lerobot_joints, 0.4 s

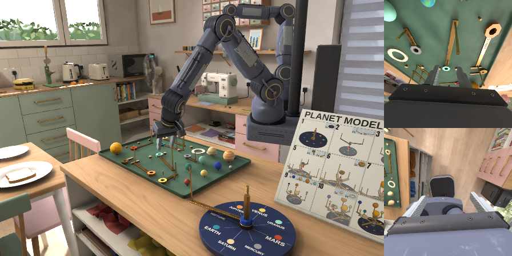R joints -19 6 15 91 -18 94 34, 354 -131 1247, 0 0 -100, 0 -100 0, 110. L joints 41 31 -21 94 38 47 60, 382 521 920, 37 -26 -89, 57 82 0, 44. Torso joints 578. Base. Camera -215 1416 1317, 45 -85 -29, -89 -46 -3
{"right_j1.pos": -18.8, "right_j2.pos": 6.1, "right_j3.pos": 14.6, "right_j4.pos": 91.1, "right_j5.pos": -18.2, "right_j6.pos": 94.2, "right_j7.pos": 33.9, "right_grip.pos": 100, "left_j1.pos": 41.5, "left_j2.pos": 31.1, "left_j3.pos": -20.6, "left_j4.pos": 93.8, "left_j5.pos": 37.8, "left_j6.pos": 47.3, "left_j7.pos": 59.8, "left_grip.pos": 40, "t1.pos": 577.5, "forward.pos": 0.0, "left.pos": 0.0, "turn_left.pos": 0.0}

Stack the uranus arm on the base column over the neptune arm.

{"right_j1.pos": -18.8, "right_j2.pos": 6.0, "right_j3.pos": 14.6, "right_j4.pos": 91.2, "right_j5.pos": -18.2, "right_j6.pos": 94.2, "right_j7.pos": 34.0, "right_grip.pos": 100, "left_j1.pos": 38.9, "left_j2.pos": 35.1, "left_j3.pos": -15.9, "left_j4.pos": 92.6, "left_j5.pos": 41.7, "left_j6.pos": 44.9, "left_j7.pos": 58.7, "left_grip.pos": 40, "t1.pos": 577.5, "forward.pos": -0.1, "left.pos": -0.1, "turn_left.pos": 0.0}
